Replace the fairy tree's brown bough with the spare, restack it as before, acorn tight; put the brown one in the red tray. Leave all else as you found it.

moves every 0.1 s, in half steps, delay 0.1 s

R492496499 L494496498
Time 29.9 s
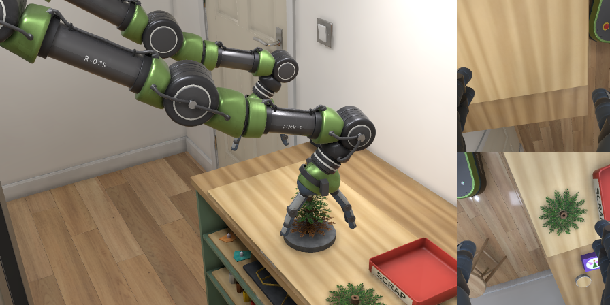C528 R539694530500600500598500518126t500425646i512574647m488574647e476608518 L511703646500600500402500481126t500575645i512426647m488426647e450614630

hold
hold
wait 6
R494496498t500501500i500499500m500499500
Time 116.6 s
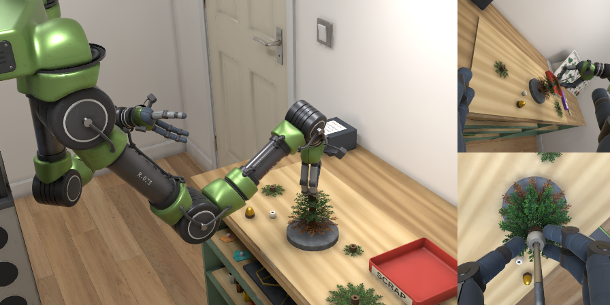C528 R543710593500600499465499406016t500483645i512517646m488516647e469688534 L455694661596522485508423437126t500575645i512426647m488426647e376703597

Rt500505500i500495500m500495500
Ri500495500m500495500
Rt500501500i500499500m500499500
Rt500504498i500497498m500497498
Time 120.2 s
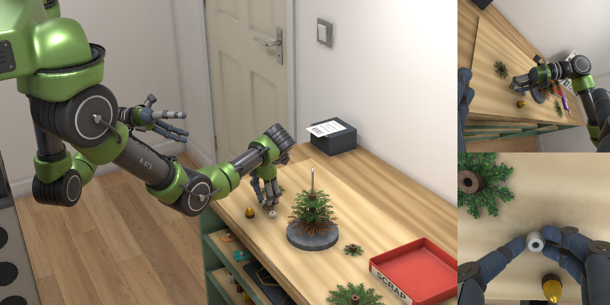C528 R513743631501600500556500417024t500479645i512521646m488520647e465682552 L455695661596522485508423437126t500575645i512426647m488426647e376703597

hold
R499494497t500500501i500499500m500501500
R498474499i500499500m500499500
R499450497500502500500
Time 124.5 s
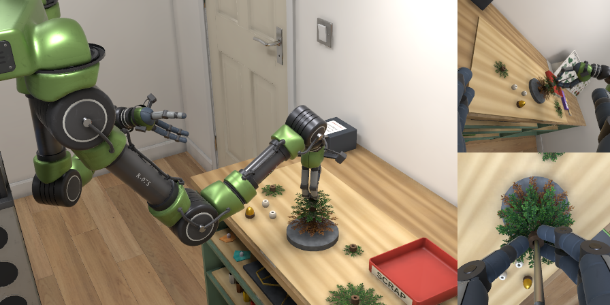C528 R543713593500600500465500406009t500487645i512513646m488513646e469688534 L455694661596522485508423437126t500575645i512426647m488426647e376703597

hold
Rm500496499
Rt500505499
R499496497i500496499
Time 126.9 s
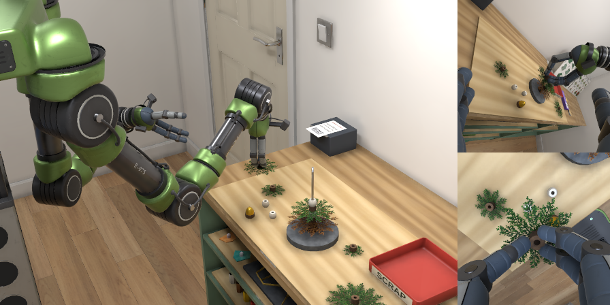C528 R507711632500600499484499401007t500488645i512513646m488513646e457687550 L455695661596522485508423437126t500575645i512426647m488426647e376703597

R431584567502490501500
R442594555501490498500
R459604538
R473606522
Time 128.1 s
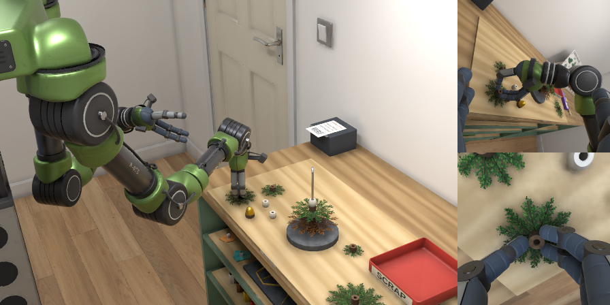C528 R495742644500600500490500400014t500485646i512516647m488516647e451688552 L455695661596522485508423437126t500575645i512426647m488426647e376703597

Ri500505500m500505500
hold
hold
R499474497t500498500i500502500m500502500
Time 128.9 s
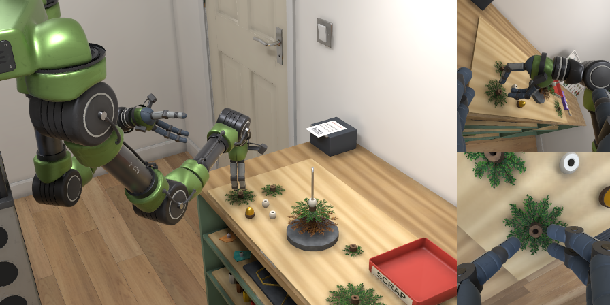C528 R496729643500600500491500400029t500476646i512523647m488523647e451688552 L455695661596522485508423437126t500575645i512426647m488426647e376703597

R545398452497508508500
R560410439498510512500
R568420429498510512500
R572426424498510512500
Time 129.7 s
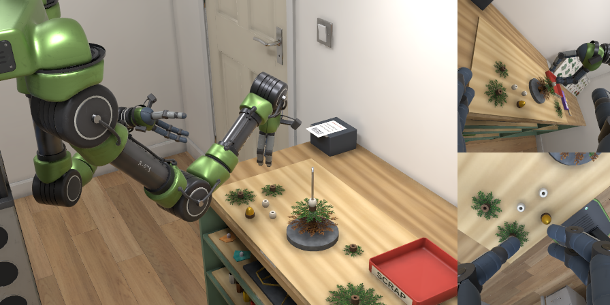C528 R518700620487599499478496402029t500476646i512523647m488523647e467682549 L455695661596522485508423437126t500575645i512426647m488426647e376703597

R575436421496512516500
R577444417497512514500
R579452416497512514500
R577466417498510512500
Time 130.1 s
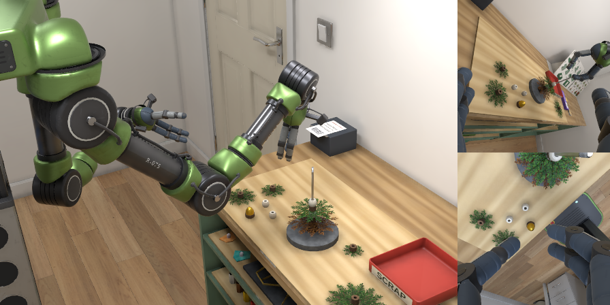C528 R533689604477597499471492405029t500476646i512523647m488523647e478677545 L455695661596522485508423437126t500575645i512426647m488426647e376703597

R572476424498510510500
R557486438499508508500
R542492454498506506500
R522498474
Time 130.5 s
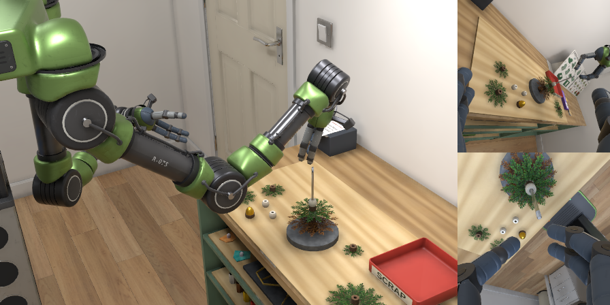C528 R543686594472596500467490406029t500476646i512523647m488523647e486673541 L455694661596522485508423437126t500575645i512426647m488426647e376703597

hold
hold
hold
R498524499
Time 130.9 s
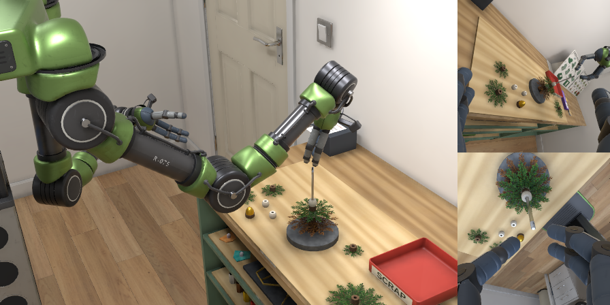C528 R544686593472596499467490406029t500476646i512523647m488523647e487672540 L455694661596522485508423437126t500575645i512426647m488426647e376703597

R499554497502500501500
R499586497
R497602497
R497610497
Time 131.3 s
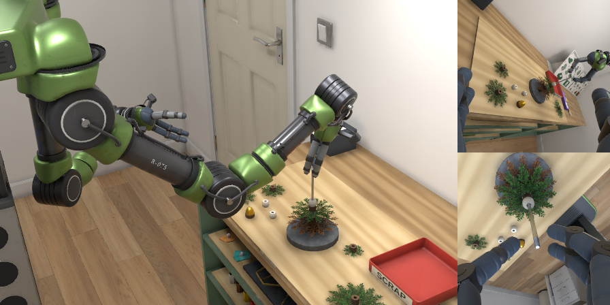C528 R544699593471596500467490406029t500476646i512523647m488523647e483676538 L455694661596522485508423437126t500575645i512426647m488426647e376703597

R497608497t500505500i500496500m500495500
R498590499t500506500i500495500
R498566499i500495500m500494500
R498538499t500506500i500495500m500494500
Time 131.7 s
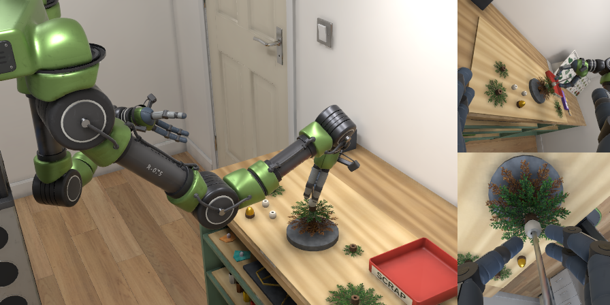C528 R544717593471596500467490406019t500482646i512519647m488518647e480680536 L455694661596522485508423437126t500575645i512426647m488426647e376703597

Rt500506500i500495500m500494500
Rt500506500i500495500m500494500
R499500497t500506500i500495500m500494500
Rt500502499i500498499m500498499
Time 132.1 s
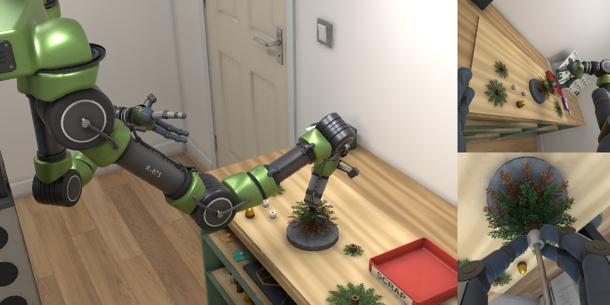C528 R544718593472596500467490406011t500486647i512515647m488513648e479681536 L455694661596522485508423437126t500575645i512426647m488426647e376703597

Rt500505497i500496498m500496498
Rt500508496i500494497m500494497
Rt500509496m500493497
R498498499i500494498
R498484499
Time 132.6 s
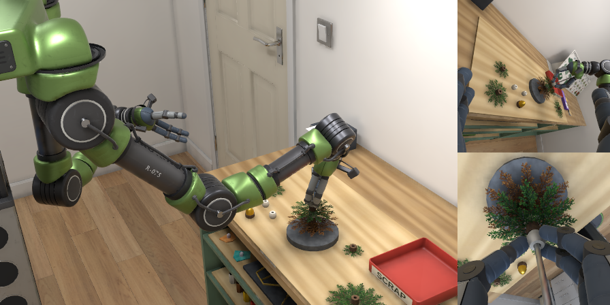C528 R544719593471596500467490406010t500487645i512514646m488513647e479681536 L455695661596522485508423437126t500575645i512426647m488426647e376703597

R498460499
R498426499
R499398497
R499384497
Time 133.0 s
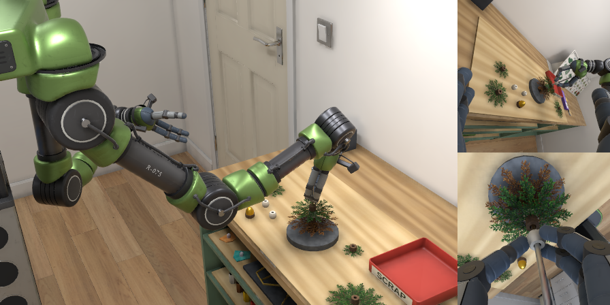C528 R544710593472596500467490406009t500487645i512514646m488513646e481679537 L455694661596522485508423437126t500575645i512426647m488426647e376703597

R499384497
R499398497
R498418493
R496442482
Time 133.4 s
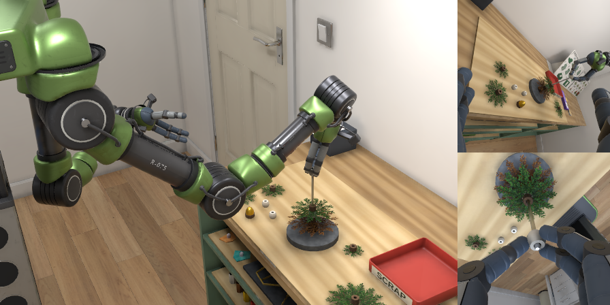C528 R544691593472596500467490406009t500487645i512514646m488513646e486674539 L455694661596522485508423437126t500575645i512426647m488426647e376703597

R497466463
R495492438
R495518415500502500500
R493544408
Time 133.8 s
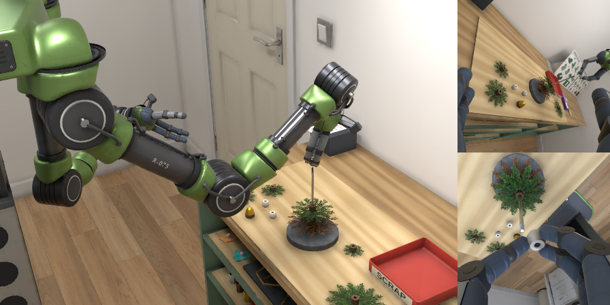C528 R543686585472596500466490406009t500487645i512514646m488513646e486676535 L455695661596522485508423437126t500575645i512426647m488426647e376703597

R493570413
R494590421
R494602428499502502500
R493606431
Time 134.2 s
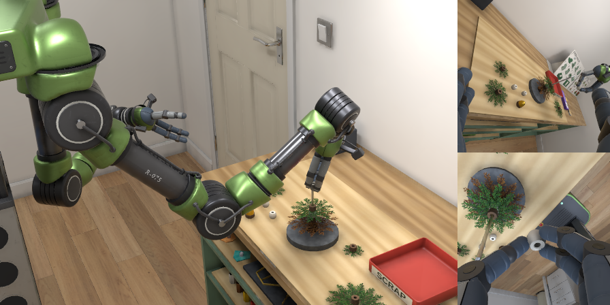C528 R542699570472596501466491407009t500487645i512514646m488513646e479684526 L455694661596522485508423437126t500575645i512426647m488426647e376703597

R494606434500502500500
R495608438
R496612447
R495614460
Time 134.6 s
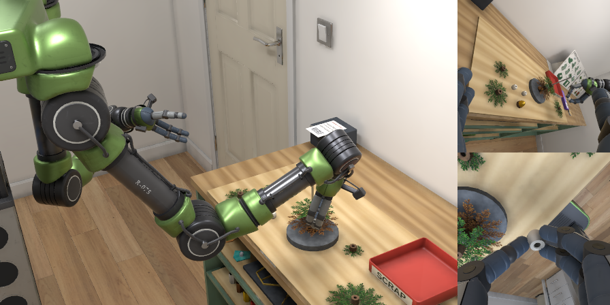C528 R541718559471596501465490407009t500487645i512514646m488513646e471690519 L455694661596522485508423437126t500575645i512426647m488426647e376703597

R496612475
R498598487
R498578495
R499550497t500504499i500497499m500497499
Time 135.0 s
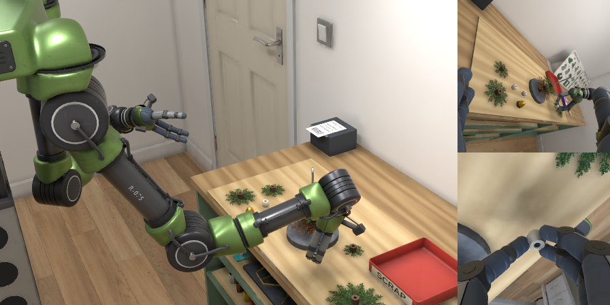C528 R541738555471596501465490407009t500487645i512514646m488513646e467693517 L455694661596522485508423437126t500575645i512426647m488426647e376703597

R498526499t500499500i500499500m500499500
R498508499t500498500i500502500m500502500
Rt500497500i500503500m500503500
Rt500497500i500504500m500504500
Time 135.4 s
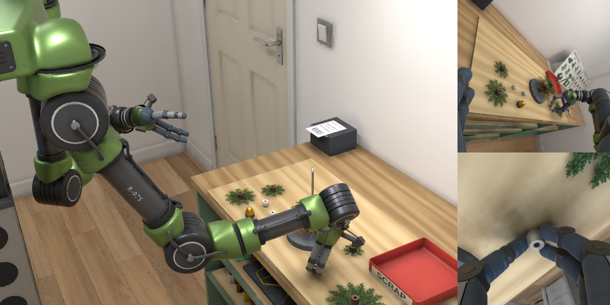C528 R541743555471596501465490407013t500485645i512516647m488514647e467693517 L455694661596522485508423437126t500575645i512426647m488426647e376703597

Rt500492500i500508500m500509500
Ri500506500
Ri500504500
hold
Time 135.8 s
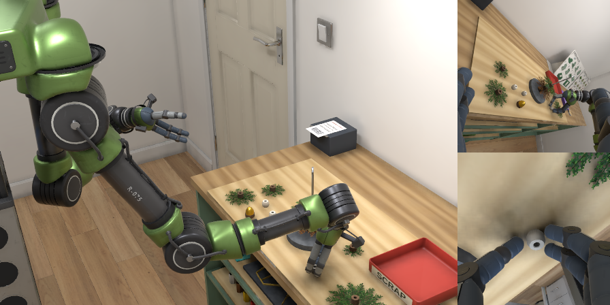C528 R541743555472596501465490407028t500477645i512523647m488522647e467693517 L455694661596522485508423437126t500575645i512426647m488426647e376703597

R498484499m500500499
R498458499m500499500
R499428504499498496500
R498406510498494489500
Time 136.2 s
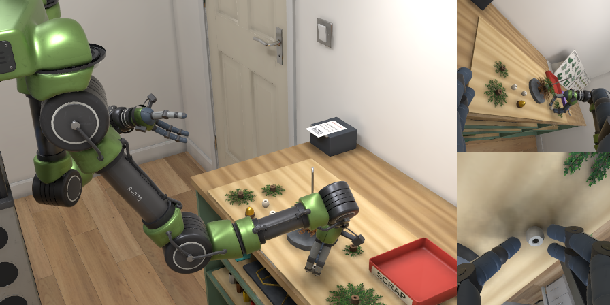C528 R541738555472596501465490407029t500477645i512523647m488522646e467693517 L455694661596522485508423437126t500575645i512426647m488426647e376703597

R497392520496488482500
R495384530492484474500
R495380537490480469500
R496378541491480465500
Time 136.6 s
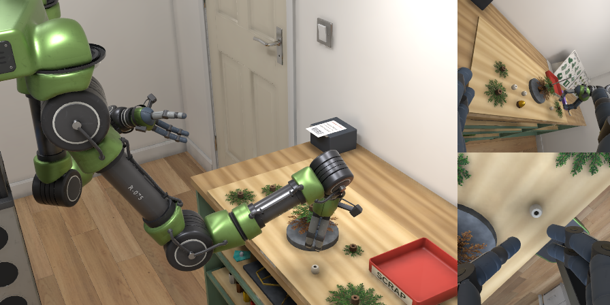C528 R541720558484599496471492405028t500477645i512523647m488522647e467692521 L455694661596522485508423437126t500575645i512426647m488426647e376703597

R497386544491478465500
R496400545491478465500
R496418545490478464500
R496434545490478464500
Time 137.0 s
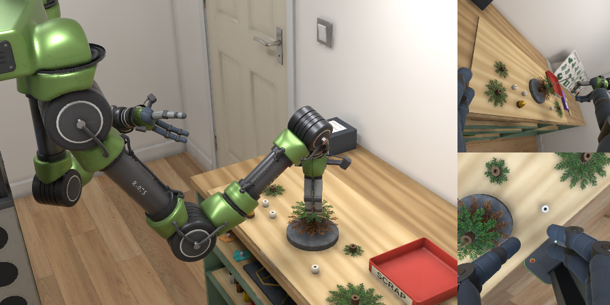C528 R541700566507599489482491402028t500477645i512523647m488522647e468691527 L455694661596522485508423437126t500575645i512426647m488426647e376703597

R495450543490478464500
R495462538490478464500
R495472537491478465500
R496478535492478463500
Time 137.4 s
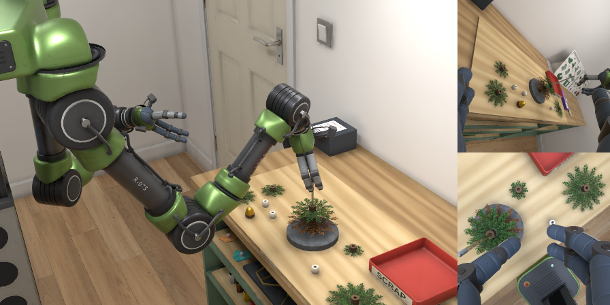C528 R542691574531594485493487401028t500477645i512523647m488522647e465691531 L455695661596522485508423437126t500575645i512426647m488426647e376703597

R496482535492478463500
R496486535490478462500
R496488535490480464500
R496492535490478464500
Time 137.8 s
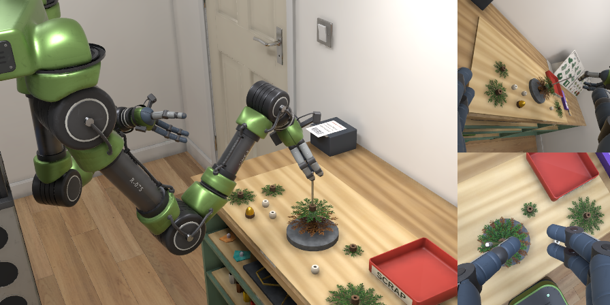C528 R542688581555582486504480402028t500477645i512523647m488522647e458694532 L455694661596522485508423437126t500575645i512426647m488426647e376703597

R498492535491478465500
R497494537492478463500
R496496535491480465500
R497500533491480467500
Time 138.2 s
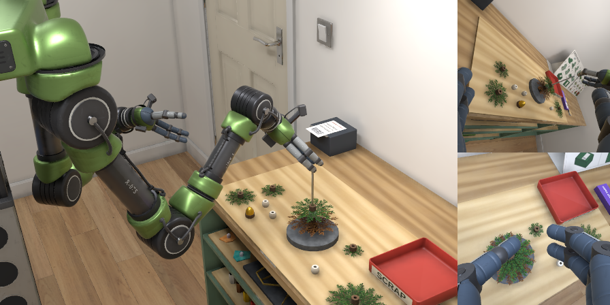C528 R542686588572569489511474404028t500477645i512523647m488522647e452696531 L455695661596522485508423437126t500575645i512426647m488426647e376703597

R499500527493482472500
R499500521496486477500
R498498512497492484500
R498500506
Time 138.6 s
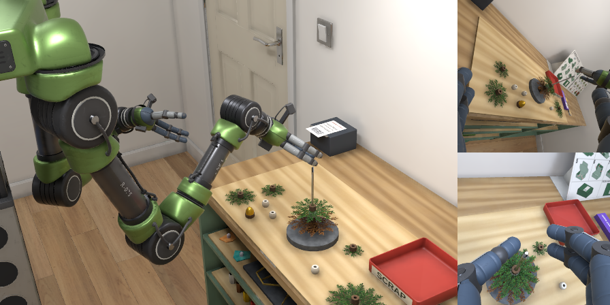C528 R542686593583555494515467407028t500477645i512523647m488522647e448698529 L455695661596522485508423437126t500575645i512426647m488426647e376703597

hold
hold
hold
R499520497
R499544497
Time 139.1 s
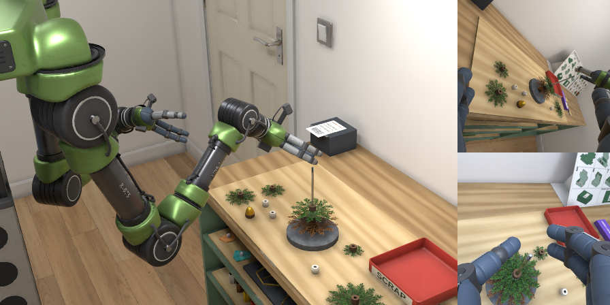C528 R542686593584554494515466407028t500477645i512523647m488522647e447698529 L455695661596522485508423437126t500575645i512426647m488426647e376703597

R497572497
R497588497500498500500
R496598499
R499600497
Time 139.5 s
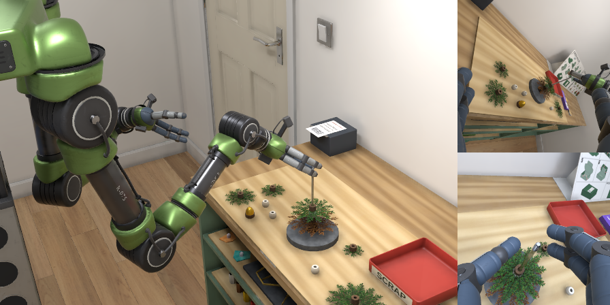C528 R542699593584554495516466407028t500477645i512523647m488522647e442700524 L455694661596522485508423437126t500575645i512426647m488426647e376703597

R499594497
R499588497t500504500i500496500m500496500
R498572499t500510500i500489500m500495500
R498554499t500510500m500495500
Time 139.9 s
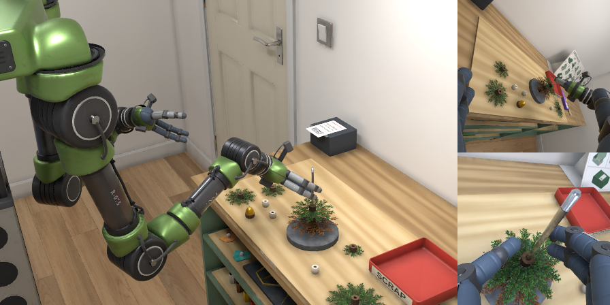C528 R542716593584554495516466407025t500478645i512521647m488520647e439701520 L455695661596522485508423437126t500575645i512426647m488426647e376703597

R498530499t500505500i500495500m500495500
R499514497t500503500i500497500m500495500
Rm500499500
Rt500504499i500496499m500497499
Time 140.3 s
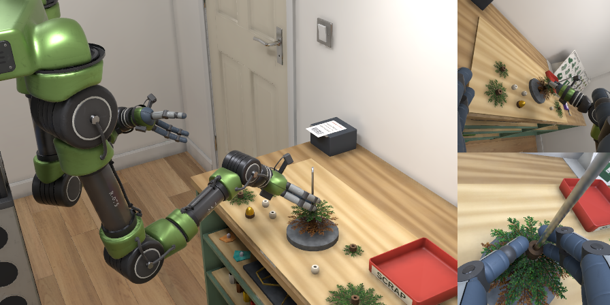C528 R542722593584554495516466407012t500486645i512513647m488517647e438701520 L455694661596522485508423437126t500575645i512426647m488426647e376703597

Rt500505498i500496498m500496498
Rt500506498i500495498m500494498
Rm500493498
Rt500504499
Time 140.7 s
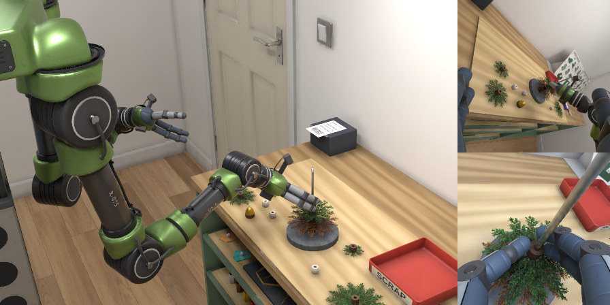C528 R542722593584554495516466407008t500488645i512510646m488517647e438701520 L455695661596522485508423437126t500575645i512426647m488426647e376703598

Ri500498500
hold
hold
R499472497
R499438497
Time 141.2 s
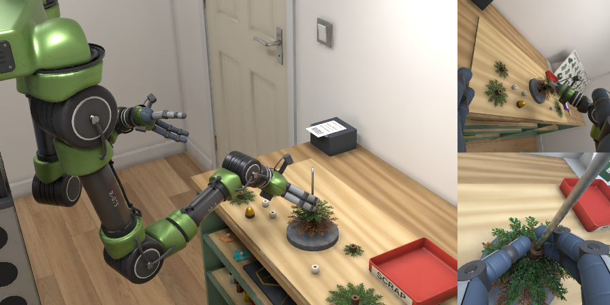C528 R542721593584554495516466407008t500488645i512510646m488516647e438701520 L455695661596522485508423437126t500575645i512426647m488426647e376703598

R499398497t500503499i500499499m500494498
R498378499t500502499m500495498
R498370499t500503499
R498374499
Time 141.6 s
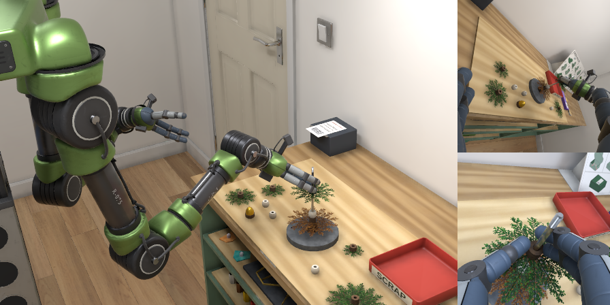C528 R542699593584554495516466407009t500487645i512510646m488516647e442700524 L455694661596522485508423437126t500575645i512426647m488426647e376703597

R498392499t500505498m500494498
R498416506i500498499
R496446522500502500500
R493468544500504500500
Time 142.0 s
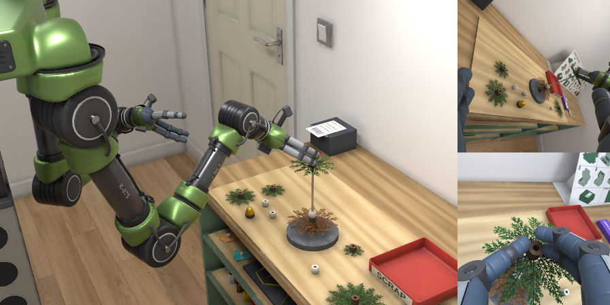C528 R542686595584554495516466407007t500488645i512509645m488516647e448698530 L455695661596522485508423437126t500575645i512426647m488426647e376703597

R489488577500506500500t500502499m500496498
R486502603500508500500i500501501m500496499
R484526615500508500500
R482550613500508500500
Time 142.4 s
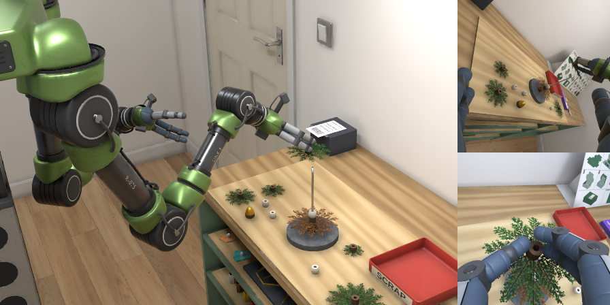C528 R540687614583554490511466407008t500487645i512509646m488516647e451693541 L455695661596522486508423437126t500575645i512426647m488426647e376703597

R486580593500506500500
R487602572t500503499
R490620550502502501500i500499499m500495498
R493628536503502499500t500504499i500498499
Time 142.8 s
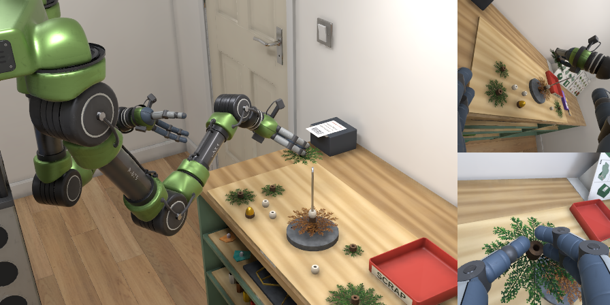C528 R539702626583554488509466406008t500487645i512510646m488516647e450691546 L455695661596522485508423437126t500575645i512426647m488426647e376703597

R496632524m500494498
R496632516
R495630507
R497622501t500504498
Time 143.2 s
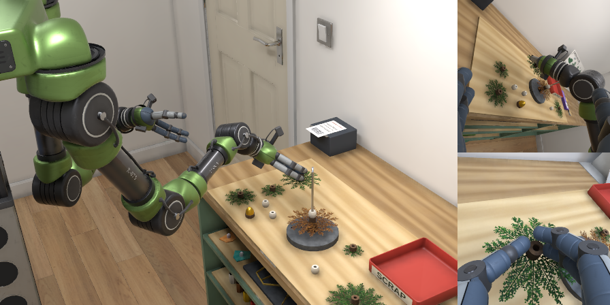C528 R538726630583554487507466406007t500488645i512508645m488516646e449691546 L455695661596522485508423437126t500575645i512426647m488426647e376703597

R497598497
R499572496t500503499m500496499
R499540497t500501500m500499500
Rt500499500i500501500m500501500
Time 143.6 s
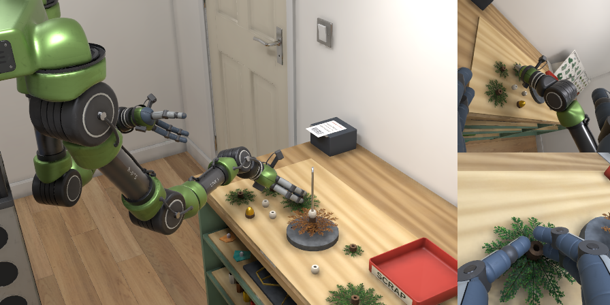C528 R538741630583554487508466406008t500487645i512508645m488516647e449691547 L455695661596522485508423437126t500575645i512426647m488426647e376703597

Rt500498500i500503500m500502500
R499494497t500496500i500504500m500503500
Rt500495500i500505500m500504499
Rt500491500i500510501m500506500
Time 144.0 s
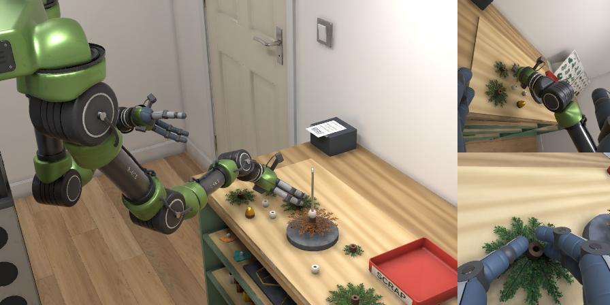C528 R538741630583554488508466406014t500484645i512511645m488519647e449691547 L455695661596522485508423437126t500575645i512426647m488426647e376703597

Ri500510501m500503500
Ri500508501
Ri500505501
R499494497t500498501
